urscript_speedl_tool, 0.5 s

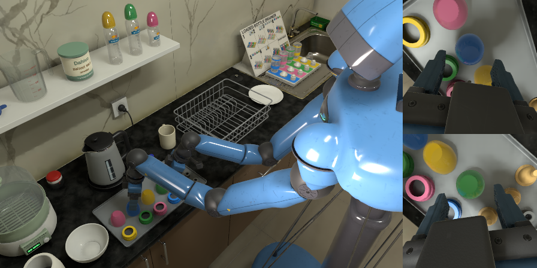R -155 1076 942, -48 88 -6, -12 0 99, 72. L -278 1072 829, -20 98 -2, -12 0 99, 72. Base. Camera 1152, -1 66 75, 100 1 0

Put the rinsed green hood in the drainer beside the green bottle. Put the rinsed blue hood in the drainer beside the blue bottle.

speedl(in_tool([0.001, 0.000, 0.078, 0.00, 0.00, 0.00]), a=5) # right
rq_move(61) # right
speedl(in_tool([-0.004, 0.000, 0.078, 0.00, 0.00, 0.00]), a=5) # left
rq_move(60) # left
set_base([0.000, 0.000, 0.000])
